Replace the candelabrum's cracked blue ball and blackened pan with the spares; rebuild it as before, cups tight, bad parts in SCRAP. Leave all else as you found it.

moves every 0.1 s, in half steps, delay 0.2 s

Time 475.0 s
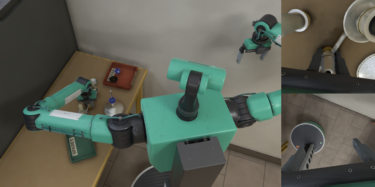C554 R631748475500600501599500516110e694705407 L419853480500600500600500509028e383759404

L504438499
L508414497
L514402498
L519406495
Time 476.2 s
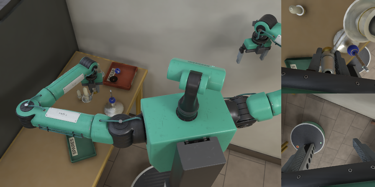C554 R631748475500600501599500516110e694705407 L436809478500600500600500507028e382747403

L575464488
L571478489500502500500
L551494492
L530504495
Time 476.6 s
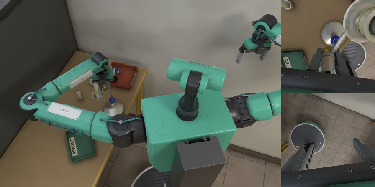C554 R631748475500600500599500516110e694705407 L452802476500600500600500506028e385745412

L512504496
hold
hold
hold
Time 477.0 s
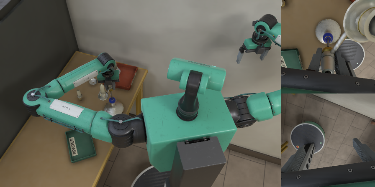C554 R631748475500600500599500516110e694706407 L456803476500600500600500506028e386746415

L500496498
L499496496
L499498496
L499500496
L499504496
L500506498
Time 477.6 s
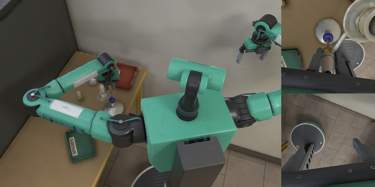C554 R631748475500600500599500516110e694706407 L456804476500600500600500506028e386746415

L500508498
L500494498
hold
hold
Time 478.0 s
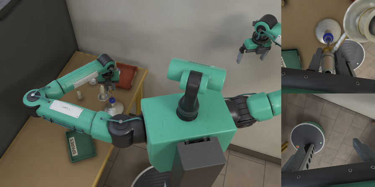C554 R631748474500600501599500516110e694705407 L456805476500600500600500506028e386747415

hold
hold
hold
hold
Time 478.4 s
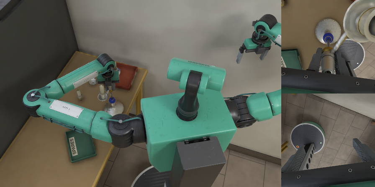C554 R631748475500600500599500516110e694706407 L456805476500600500600500506028e386747415

L500494500
hold
L502498500
L502504498
L502506498
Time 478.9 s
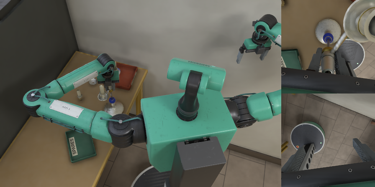C554 R631748475500600500599500516110e694706407 L456804476500600500600500506028e386747415

L499508496
L499506496
L499506496
L501506496
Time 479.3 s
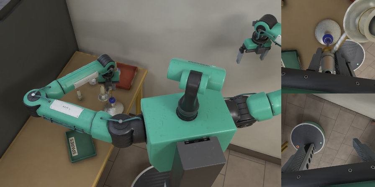C554 R631748475500600500599500516110e694706407 L456807476500600500600500506028e386747415

L501506496
L499506496
L499506496
L501504496
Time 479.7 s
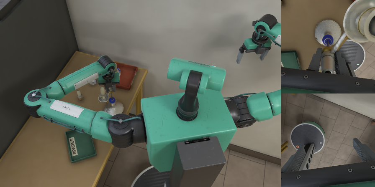C554 R631748475500600500599500516110e694706407 L456809476500600500600500506028e386748415

L501504496
hold
hold
hold
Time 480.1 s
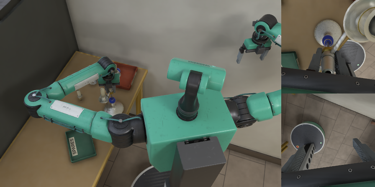C554 R631748475500600500599500516110e694706407 L456811476500600500600500506028e386749415

L499506496
L499516496
L501526496
L501532496
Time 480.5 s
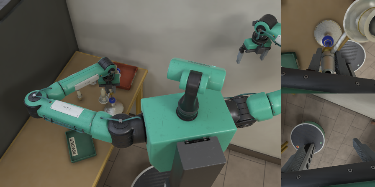C554 R631748475500600500599500516110e694706407 L456813476500600500600500506028e386750415

L501534496
L501534496
L501528496
L501520496
